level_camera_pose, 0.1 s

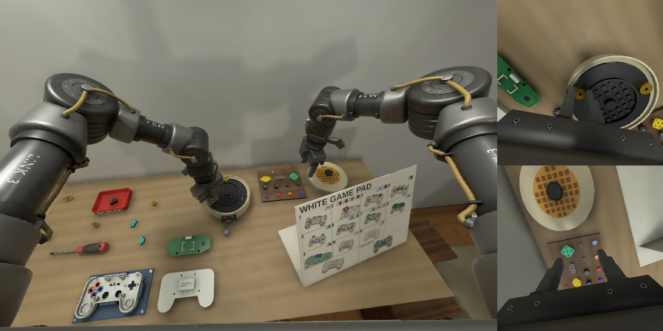R 223 574 483, 0 100 0, 12 0 -99, 64. L -150 632 372, 1 100 -1, 66 0 75, 19. Base. Camera 708, -1 76 65, 100 2 0
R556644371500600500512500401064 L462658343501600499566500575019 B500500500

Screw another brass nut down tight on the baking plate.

R556643371500600500512500401064 L462658343500600499581501558034
